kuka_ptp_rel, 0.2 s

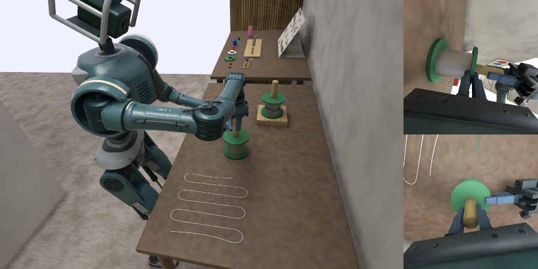R joints 83 11 -91 84 -96 87 -133, 459 11 148, -1 0 -100, -45 89 0, 27. L joints 6 29 -28 91 -55 46 -9, 441 61 88, 34 -94 0, 0 1 100, 7. Torso joints 436. Base. Camera 378 -815 765, -7 78 -62, 100 1 -9

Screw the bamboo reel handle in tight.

R: PTP_REL {A1 -1.08, A2 0.04, A3 1.60, A4 0.06, A5 -1.17, A6 1.19, A7 23.89}
R: GRIP(13.7)
L: PTP_REL {A1 0.02, A2 0.10, A3 -0.02, A4 0.21, A5 -0.04, A6 -0.11, A7 0.20}
L: GRIP(1.3)
SET_torso({t1 -1.1})
